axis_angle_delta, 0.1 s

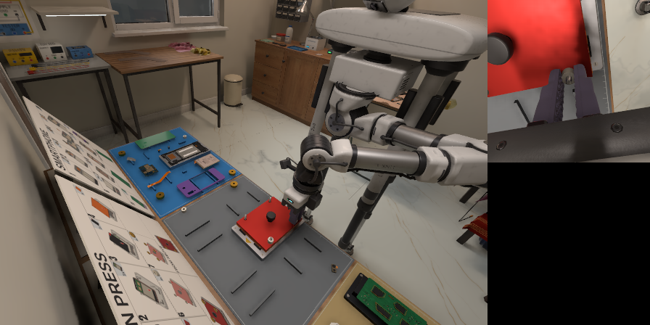R 560 77 50, 0 0 -100, -100 0 0, 13. Base. Camera 975 260 556, -57 -55 -61, -73 68 7

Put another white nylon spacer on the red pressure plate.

position: 0.0 0.0 0.0; gripper: 2.5
base: 0.0 0.0 0.0
